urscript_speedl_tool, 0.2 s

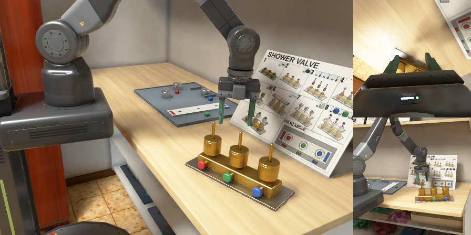R 177 343 817, 0 100 0, 99 0 -15, 70. Base. Camera 1258, 1 38 92, 100 -2 0

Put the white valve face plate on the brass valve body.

speedl(in_tool([0.102, -0.025, 0.005, 0.00, -0.01, -0.73]), a=5)
rq_move(93)
set_base([0.000, 0.000, 0.00])
